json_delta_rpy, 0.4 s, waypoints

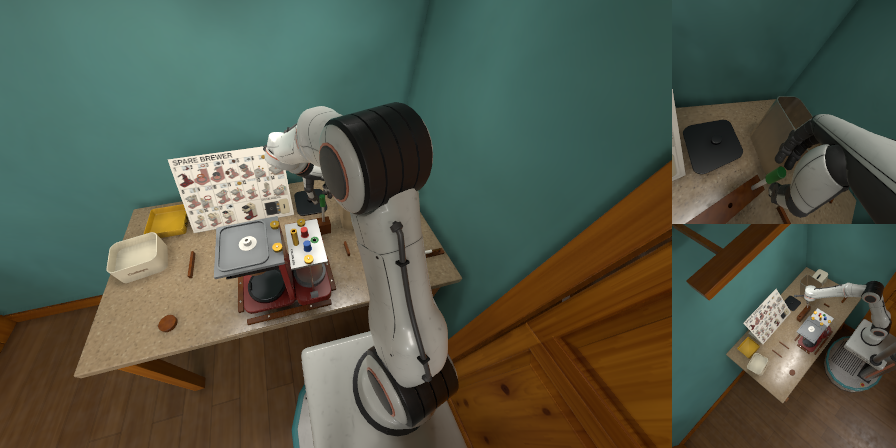R 659 31 202, -1 0 -100, 51 -86 -1, 34, tips 22 39 176, 34 94 178, 9 94 178, -14 57 94, -31 55 85. Base. Camera 16 138 827, 62 -15 -77, -24 -97 0

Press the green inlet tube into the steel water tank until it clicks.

{"arm": {"position": {"x": 0.0, "y": -0.1, "z": -0.7}, "rotation": {"roll": 0.0, "pitch": 0.0, "yaw": -0.5}, "grip": 0.23, "thumb": {"thumb_x": 0.1, "thumb_y": 2.4, "thumb_z": 0.0}, "index": {"index_x": 0.0, "index_y": -2.5, "index_z": 0.0}, "middle": {"middle_x": 0.0, "middle_y": -2.5, "middle_z": 0.0}, "ring": {"ring_x": 0.0, "ring_y": 0.1, "ring_z": -0.9}, "little": {"little_x": 0.2, "little_y": 0.0, "little_z": 0.1}}}
